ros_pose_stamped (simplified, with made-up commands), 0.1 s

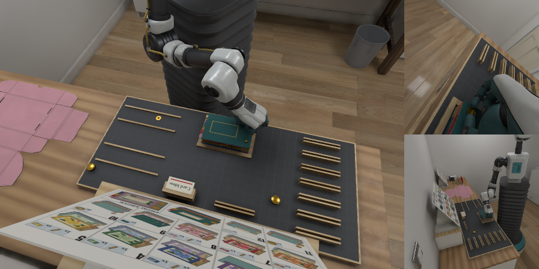R 412 -221 54, -2 1 -100, 86 52 -2, 5, tips 18 33 106, 18 61 107, 6 45 64, -10 42 57, -21 41 52. Base. Camera 648 -627 725, -40 35 -85, 69 73 -3
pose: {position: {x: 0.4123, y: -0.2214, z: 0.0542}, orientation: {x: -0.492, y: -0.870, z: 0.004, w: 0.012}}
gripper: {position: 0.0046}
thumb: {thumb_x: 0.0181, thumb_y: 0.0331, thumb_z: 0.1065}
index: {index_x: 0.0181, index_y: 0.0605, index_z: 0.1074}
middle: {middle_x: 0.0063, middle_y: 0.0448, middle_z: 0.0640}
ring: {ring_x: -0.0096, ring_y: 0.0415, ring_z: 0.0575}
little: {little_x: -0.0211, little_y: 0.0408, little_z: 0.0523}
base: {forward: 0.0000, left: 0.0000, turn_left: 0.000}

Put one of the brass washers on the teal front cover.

pose: {position: {x: 0.4123, y: -0.2216, z: 0.0544}, orientation: {x: -0.492, y: -0.870, z: 0.004, w: 0.012}}
gripper: {position: 0.0036}
middle: {middle_x: 0.0063, middle_y: 0.0449, middle_z: 0.0640}
ring: {ring_x: -0.0098, ring_y: 0.0410, ring_z: 0.0579}
little: {little_x: -0.0208, little_y: 0.0408, little_z: 0.0523}
base: {forward: -0.0001, left: 0.0001, turn_left: 0.000}
